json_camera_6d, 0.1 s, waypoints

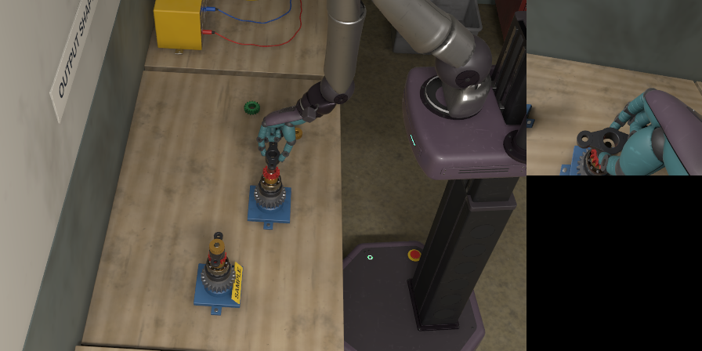R 22 -52 1732, -16 84 51, -92 -31 22, 18, tips 14 24 124, 15 68 126, 7 45 62, -10 42 56, -22 42 51. Base. Camera 1536, 2 -62 -78
{"arm": {"position": [0.022, -0.052, 1.732], "rotation": [-0.346, 0.437, -0.830, -0.924, -0.310, 0.222], "gripper": 0.018, "thumb": [0.014, 0.024, 0.124], "index": [0.015, 0.068, 0.126], "middle": [0.007, 0.045, 0.062], "ring": [-0.010, 0.042, 0.056], "little": [-0.022, 0.042, 0.051]}, "base": [0.000, 0.000, 0.000]}

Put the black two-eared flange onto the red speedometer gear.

{"arm": {"position": [0.021, -0.043, 1.744], "rotation": [-0.345, 0.436, -0.831, -0.925, -0.310, 0.221], "gripper": 0.002, "thumb": [0.017, 0.044, 0.119], "index": [0.018, 0.047, 0.119], "middle": [0.007, 0.045, 0.063], "ring": [-0.010, 0.042, 0.056], "little": [-0.022, 0.041, 0.051]}, "base": [-0.001, 0.000, 0.000]}
